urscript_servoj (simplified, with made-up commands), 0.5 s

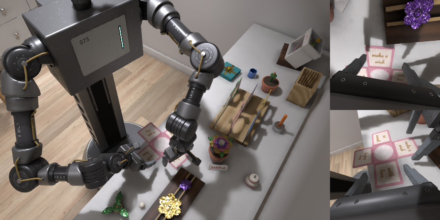R joints 29 31 -45 108 -68 -13 -139, 397 -55 841, -3 74 -67, 100 4 0, 100. L joints 88 -4 -122 74 -62 16 -18, 495 33 840, -17 2 -98, -14 -99 0, 100. Torso joints 780. Camera 823 -320 1806, -45 40 -80, 67 74 0
right: servoj([0.5107, 0.5427, -0.7930, 1.8907, -1.1908, -0.2305, -2.4299])
right: rq_move(23)
left: servoj([1.5431, -0.0631, -2.1295, 1.2988, -1.0794, 0.2819, -0.3184])
left: rq_move(23)
set_torso([0.780])

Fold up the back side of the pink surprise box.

right: servoj([0.4760, 0.5387, -0.8039, 1.8199, -1.1424, -0.2277, -2.5207])
right: rq_move(32)
